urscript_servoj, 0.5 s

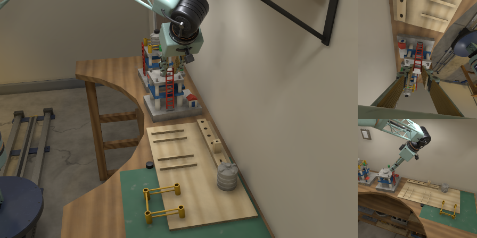R joints 27 49 68 33 88 -131, 861 -217 216, -7 64 -76, -99 -11 0, 31. Torso joints 24. Camera 662 -1455 772, 16 84 -53, 98 -19 -1
servoj([0.4693, 0.8528, 1.1838, 0.5691, 1.5436, -2.2930])
rq_move(211)
set_torso([0.024])

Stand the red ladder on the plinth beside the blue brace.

servoj([0.4698, 0.8536, 1.1885, 0.5697, 1.5367, -2.2961])
rq_move(225)
